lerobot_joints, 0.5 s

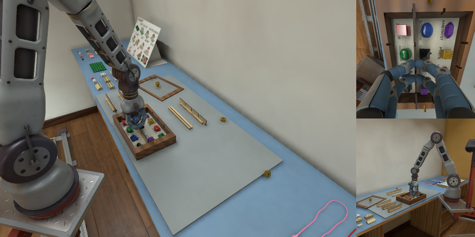R joints 23 21 134 1 25 22, 662 -149 835, 2 0 -100, 69 -72 1, 0, tips 18 -7 146, 18 6 147, -18 6 146, -18 -7 146. Torso joints 345. Base. Camera 53 -458 1402, 76 15 -63, 19 -98 0
{"j1.pos": 22.9, "j2.pos": 20.6, "j3.pos": 134.0, "j4.pos": 1.5, "j5.pos": 24.6, "j6.pos": 21.8, "grip.pos": 0, "thumb_x.pos": 18.4, "thumb_y.pos": -6.8, "thumb_z.pos": 146.0, "index_x.pos": 18.4, "index_y.pos": 6.3, "index_z.pos": 146.5, "middle_x.pos": -18.4, "middle_y.pos": 6.1, "middle_z.pos": 145.9, "ring_x.pos": -18.4, "ring_y.pos": -7.1, "ring_z.pos": 145.5, "t1.pos": 344.9, "forward.pos": 0.0, "left.pos": 0.0, "turn_left.pos": 0.0}

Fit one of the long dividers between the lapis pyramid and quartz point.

{"j1.pos": 22.8, "j2.pos": 20.7, "j3.pos": 134.5, "j4.pos": 1.5, "j5.pos": 23.9, "j6.pos": 22.0, "grip.pos": 0, "thumb_x.pos": 18.4, "thumb_y.pos": 20.9, "thumb_z.pos": 128.6, "index_x.pos": 18.4, "index_y.pos": -33.2, "index_z.pos": 117.9, "middle_x.pos": -18.4, "middle_y.pos": -31.1, "middle_z.pos": 118.8, "ring_x.pos": -18.4, "ring_y.pos": 28.7, "ring_z.pos": 119.8, "t1.pos": 344.8, "forward.pos": -0.2, "left.pos": 0.1, "turn_left.pos": 0.0}
